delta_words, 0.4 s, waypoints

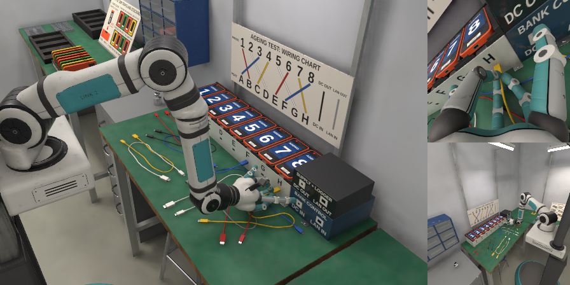R 169 819 918, 79 35 50, -30 94 -19, 2, tips 0 -6 143, 89 -29 145, 9 7 146, -8 7 145, -95 -31 143. Base. Camera 861, -1 57 82, 100 1 0

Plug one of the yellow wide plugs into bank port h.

R left 3 up 3 near 1 tipnear 2 tipleft 3 open 6t500492503i517495489m500504500r500505500l488496491 B500500500
